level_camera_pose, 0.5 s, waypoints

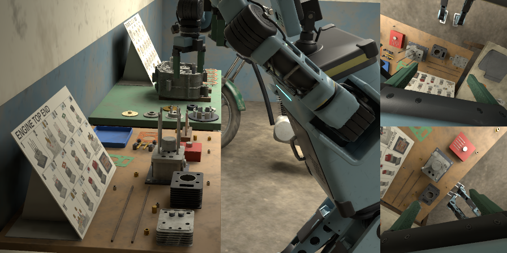R 7 378 1686, 0 100 0, 65 0 76, 110. L 86 231 1485, 0 100 0, 8 0 -100, 110. Base. Camera 760, 1 32 95, 100 -3 0
R502594671500600500565500576110 L521558621500600500508500400110 B500500500

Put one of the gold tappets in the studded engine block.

R491608661491599507565500576066
